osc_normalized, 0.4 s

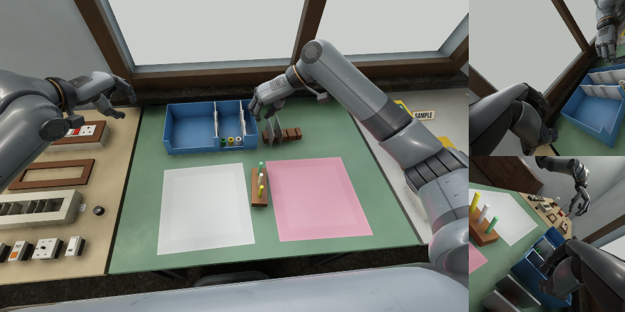R 592 -141 884, 13 12 -98, -9 99 11, 12, tips 17 33 124, 25 61 125, 6 62 124, -13 40 67. L 563 237 983, 29 -16 -94, -83 44 -33, 30, tips 17 -23 124, 26 -70 125, 6 -70 124, -13 -41 67. Base. Camera 121 -7 1362, 56 -5 -82, -9 -100 0

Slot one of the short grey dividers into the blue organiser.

[-0.076, -0.151, 0.015, 0.016, -0.094, 0.021, 0.73, 0.000, 0.000, 0.000, 0.000, 0.000, 0.000, 0.000, 0.000, 0.000, 0.000, 0.000, 0.000, 0.000, 0.000, 0.000, 0.000, 0.000, 0.000, 0.37, 0.000, 0.000, 0.000, 0.000, 0.000, 0.000, 0.000, 0.000, 0.000, 0.000, 0.000, 0.000, 0.000, 0.000, 0.000]
